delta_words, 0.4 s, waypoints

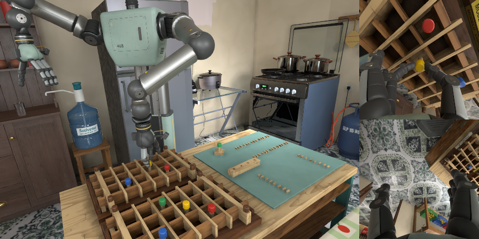R -591 101 887, 0 100 0, 97 0 -23, 126, tips 0 -75 145, 23 74 147, 0 74 147, -23 74 147. L -157 446 808, 2 100 6, -16 7 -98, 15, tips 0 19 144, 23 -79 145, 0 -14 146, -23 -78 145. Base. Camera 542, -2 32 95, 100 6 0

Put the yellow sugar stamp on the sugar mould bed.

R right 0i500500500m500500500r500500500 L right 1 down 11 tipaway 0 close 15t500482493i500500500m500527487r500500500
